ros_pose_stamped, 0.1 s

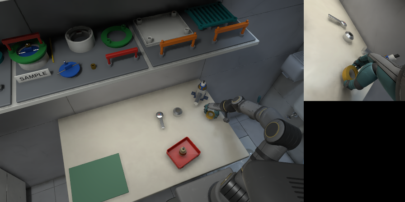R 472 -161 31, 0 0 -100, 88 48 0, 40, tips 13 12 104, 19 64 105, 3 64 105. Base. Camera -10 374 1053, 54 -21 -81, -34 -94 1
pose: {position: {x: 0.4719, y: -0.1606, z: 0.0313}, orientation: {x: -0.509, y: -0.861, z: -0.001, w: 0.001}}
gripper: {position: 0.0399}
thumb: {thumb_x: 0.0127, thumb_y: 0.0117, thumb_z: 0.1044}
index: {index_x: 0.0185, index_y: 0.0641, index_z: 0.1052}
middle: {middle_x: 0.0030, middle_y: 0.0643, middle_z: 0.1052}
base: {forward: 0.0000, left: 0.0000, turn_left: 0.000}

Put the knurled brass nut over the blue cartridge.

pose: {position: {x: 0.4949, y: -0.1631, z: 0.0830}, orientation: {x: -0.490, y: -0.872, z: -0.001, w: 0.001}}
gripper: {position: 0.0250}
thumb: {thumb_x: 0.0138, thumb_y: 0.0315, thumb_z: 0.1006}
index: {index_x: 0.0177, index_y: 0.0509, index_z: 0.1023}
middle: {middle_x: 0.0033, middle_y: 0.0569, middle_z: 0.1033}
base: {forward: 0.0000, left: -0.0001, turn_left: 0.000}
